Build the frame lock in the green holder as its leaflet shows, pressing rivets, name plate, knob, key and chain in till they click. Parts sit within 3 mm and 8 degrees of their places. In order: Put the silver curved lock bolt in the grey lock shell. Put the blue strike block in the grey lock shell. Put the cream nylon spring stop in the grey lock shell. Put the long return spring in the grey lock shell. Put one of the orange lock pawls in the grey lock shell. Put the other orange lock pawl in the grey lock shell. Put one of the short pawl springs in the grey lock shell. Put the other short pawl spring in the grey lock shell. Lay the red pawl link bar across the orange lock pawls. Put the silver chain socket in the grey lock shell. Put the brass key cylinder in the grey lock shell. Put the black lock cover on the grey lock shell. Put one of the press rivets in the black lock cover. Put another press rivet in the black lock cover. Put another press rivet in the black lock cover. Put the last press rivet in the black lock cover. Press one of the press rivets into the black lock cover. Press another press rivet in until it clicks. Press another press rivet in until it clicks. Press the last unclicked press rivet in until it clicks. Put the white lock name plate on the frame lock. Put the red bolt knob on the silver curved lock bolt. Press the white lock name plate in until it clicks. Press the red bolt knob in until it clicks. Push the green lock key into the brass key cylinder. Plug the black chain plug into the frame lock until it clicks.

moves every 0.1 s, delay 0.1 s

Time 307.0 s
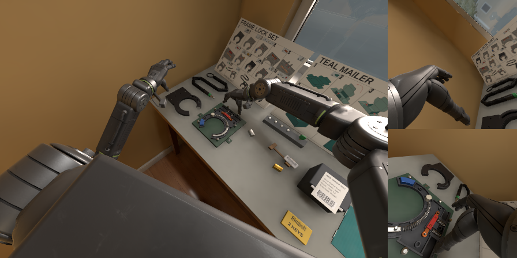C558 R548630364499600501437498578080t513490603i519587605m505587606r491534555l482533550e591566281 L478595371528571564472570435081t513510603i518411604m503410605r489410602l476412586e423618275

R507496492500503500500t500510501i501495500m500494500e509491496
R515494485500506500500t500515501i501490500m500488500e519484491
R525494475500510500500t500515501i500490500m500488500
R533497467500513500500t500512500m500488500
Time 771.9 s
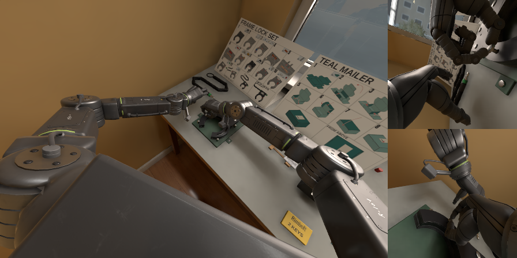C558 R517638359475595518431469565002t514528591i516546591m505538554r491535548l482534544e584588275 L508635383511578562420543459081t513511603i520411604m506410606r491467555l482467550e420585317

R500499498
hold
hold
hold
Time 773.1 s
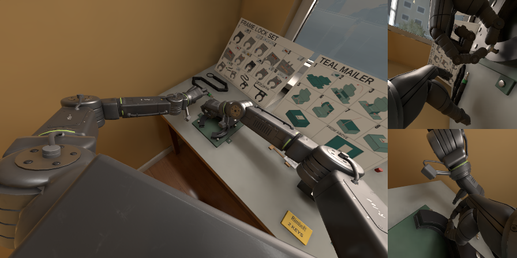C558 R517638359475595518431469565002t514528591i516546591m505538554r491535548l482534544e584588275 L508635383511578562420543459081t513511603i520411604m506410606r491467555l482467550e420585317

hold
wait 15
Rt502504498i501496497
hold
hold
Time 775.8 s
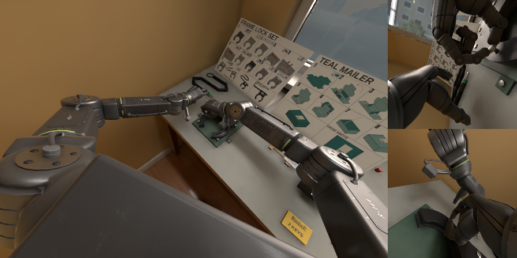C558 R517639358475595518431469565001t515528591i516546591m505538554r491535548l482534544e584589275 L508635383511578562420543459081t513511603i520411604m506410606r491467555l482467550e420585317

R500501498
hold
hold
hold
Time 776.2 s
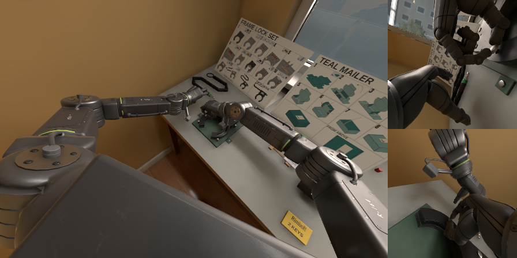C558 R517639358475595518431469565001t515528590i516546591m505538554r491535548l482534544e583589275 L508635383511578561420543459081t513511603i520411604m506410606r491467555l482467550e420585317

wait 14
Rt499504499
hold
hold
hold
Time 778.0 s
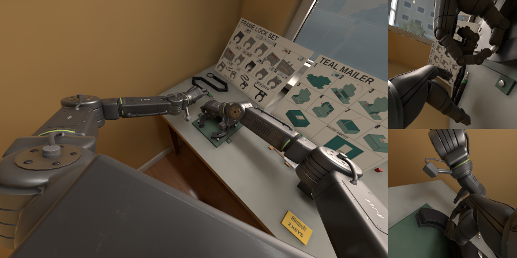C558 R517639358475595518431469565002t514528591i516546591m505538554r491535548l482534544e583589275 L508635383511578562420543459081t513511603i520411604m506410606r491467555l482467550e420585317

hold
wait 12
Rt501503499i501497498
Rt500501499i500499499
Rt500499500i500501500
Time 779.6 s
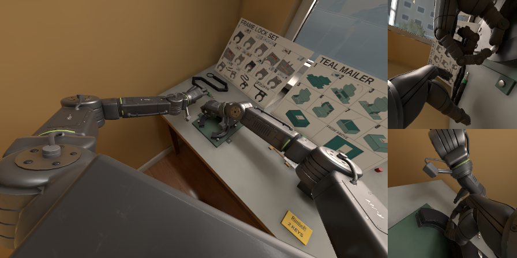C558 R517639358475595518431469565002t514528591i516546591m505538554r491535548l482534544e583589275 L508635383511578562420543459081t513511603i520411604m506410606r491467555l482467550e420585317

Rt500498500
Rt500498500i500502500
Rt500497500i500503500
Rt500495500i499508500m500499503r500500501l500500501
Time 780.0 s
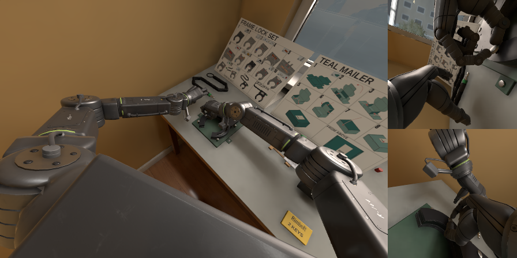C558 R517639358475595518431469565004t514526591i516548591m505538554r491535548l482534544e583589275 L508635383511578562420543459081t513511603i520411604m506410606r491467555l482467550e420585317

Rt500497500m500499506
Rm500499506r500499505l500499504
Rm500500505
Rl500500503
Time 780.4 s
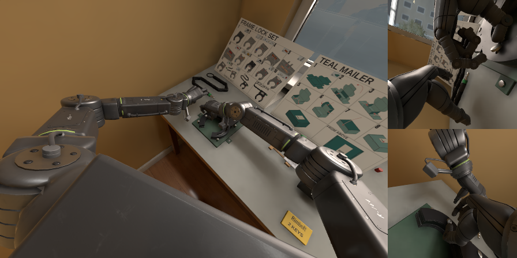C558 R517639358475595518431469565010t514523591i515555591m505536559r492535550l482534545e583589275 L508635383511578562420543459081t513511603i520411604m506410606r491467555l482467550e420585317

Rm500500502r500500502l500500501
Rr500500502l500500501
R500498499
Rl500500501
R500497499
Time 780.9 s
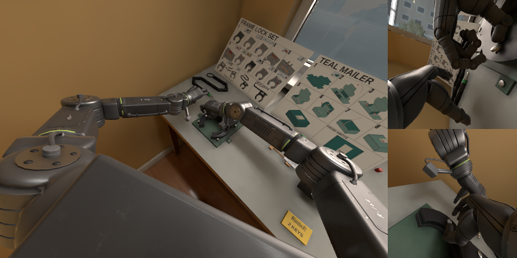C558 R517639358475595518431469565011t514523591i515556591m505536562r492534555l482533549e583589275 L508635383511578562420543459081t513511603i520411604m506410606r491467555l482467550e420585317

R500497498l501500501
R501497498
hold
Rl500499500
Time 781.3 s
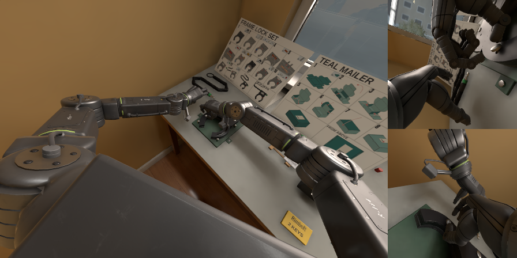C558 R517639358475595518431469565011t514523591i515556591m505536562r492534555l482533550e584589275 L508635383511578562420543459081t513511603i520411604m506410606r491467555l482467550e420585317

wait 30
R500497499
R500495498500501500500
R500494498498504497500
R500496497497508493500e502484509
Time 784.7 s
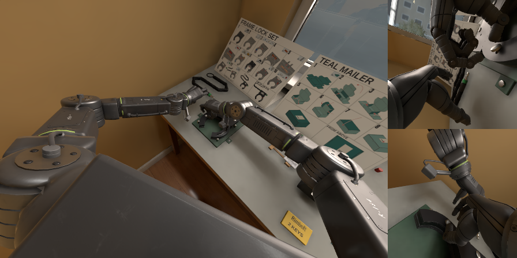C558 R517638358475595518431469566011t514523591i515556591m505536562r492534555l482532550e584589275 L508635383511578561420543459081t513511603i520411604m506410606r491467555l482467550e420585317

R500497497496510490500
R500499497496511489500
R500500497496512489500
R501500498496512489500
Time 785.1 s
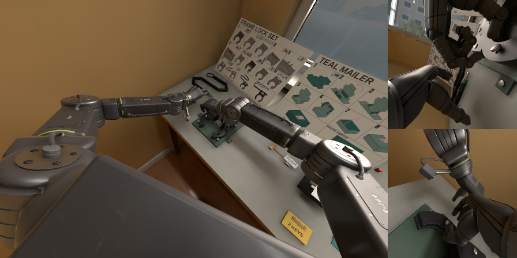C558 R517638358486598516435478573011t514523591i515556591m505536562r492534555l482532550e584584277 L508635383511578562420543459081t513511603i520411604m506410606r491467555l482467550e420585317

R501500498496512489500
R501500498496512490500
R500501498497509493500
R501503498
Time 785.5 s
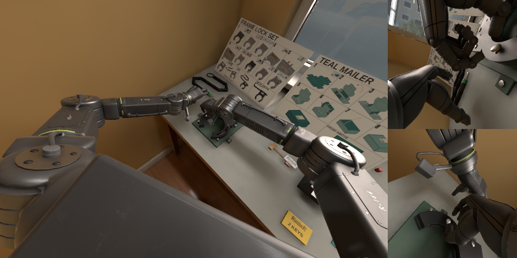C558 R518638357500599512444490582011t514523591i515556591m505536562r492534555l482532550e581583279 L508635383511578562420543459081t513511603i520411604m506410606r491467555l482467550e420585317

R500504498
R500505498
hold
hold
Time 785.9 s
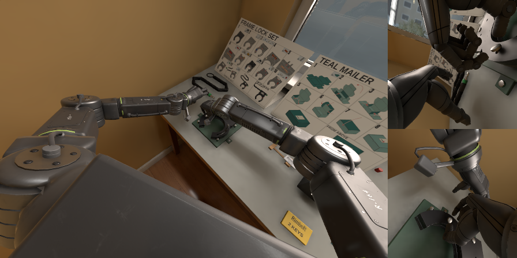C558 R518639357504599511448493585011t514523591i515556591m505536562r492534555l482532550e580584280 L508635383511578562420543459081t513511603i520411604m506410606r491467555l482467550e420585317

hold
hold
hold
R501499499
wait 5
Rt500503500i500497500
Rt500505500i500495500
hold
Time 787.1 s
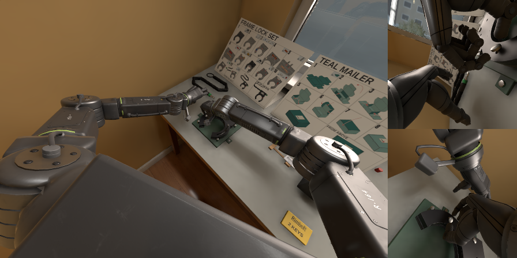C558 R518640357504599511448493585009t514524591i515554591m505536562r492534555l482532550e580584280 L508635383511578562420543459081t513511603i520411604m506410606r491467555l482467550e420585317

Ri500495500
Rt500502500i500495500
hold
Rt500502500i500497500
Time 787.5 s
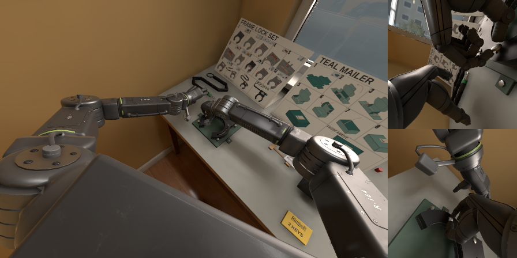C558 R518640357504599511448493585002t514528591i515549592m505536562r492534555l482532550e580584280 L508635383511578562420543459081t513511603i520411604m506410606r491467555l482467550e420585317

Rt500503500i500501500
Rt500501499i500498499
Rt501503497i501495497m500500498r500500498l500501498
Rm500500497l501500498
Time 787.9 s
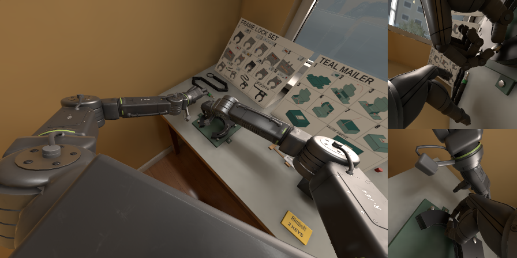C558 R518640357504599511448493585001t514529591i515548592m505536562r492534555l482532550e580584280 L508635383511578562420543459081t513511603i520411604m506410606r491467555l482467550e420585317

Rt501504498i501495498r500500498
Rm500500497r500500498l501500498
Rt500505498m500500497r500500498
Rr500500498l500500498
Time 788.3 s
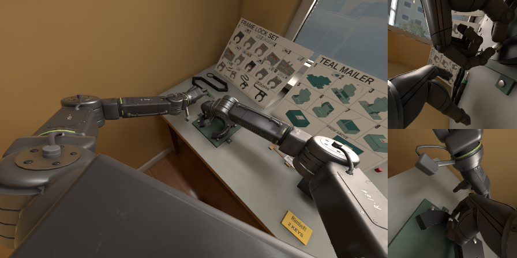C558 R518640357504599511448493585001t515528591i516547591m506536558r492534552l483533547e580584279 L508635383511578562420543459081t513511603i520411604m506410606r491467555l482467550e420585317

Rm500500497r500500498l500500498
hold
hold
Rm500501499r500501498l500501499
hold
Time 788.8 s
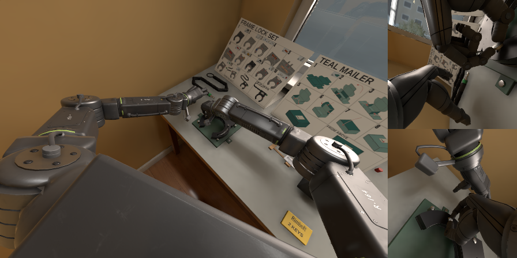C558 R518640357504599511448493585001t515528591i516547591m506537555r492535549l482534544e580584280 L508635383511578562420543459081t513511603i520411604m506410606r491467555l482467550e420585317

hold
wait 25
R500499499500500499500
R500498499499500499500
R500498499496500498500
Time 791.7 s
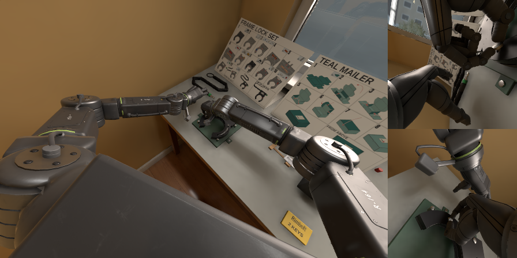C558 R518640357504599510448493585001t515528591i516547591m506537554r492535548l482534544e580584280 L508635383511578562420543459081t513511603i520411604m506410606r491467555l482467550e420585317

R500498500494500497500
R499498501492500495500
R499497501491500494500
R499497501491500494500
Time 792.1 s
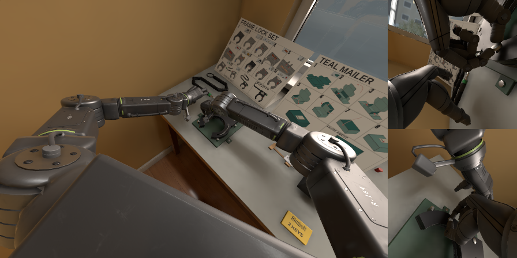C558 R518640358508600503448501585001t515528590i516546591m506537554r492535548l482534544e577582281 L508635383511578562420543459081t513511603i520411604m506410606r491467555l482467550e420585317

R499497500492500495500r500501500l500501500
R499497500493500496500
R499497500494500497500i501496498
R499497500
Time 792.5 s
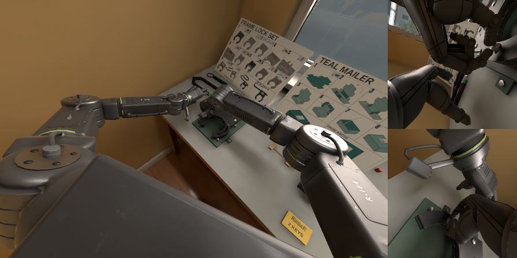C558 R517639358514599494448513585000t515531589i516545591m506537554r492536549l482535544e572579284 L508635383511578562420543459081t513511603i520411604m506410606r491467555l482467550e420585317

Rt500502500
R500498500500500499500i500496498
hold
hold
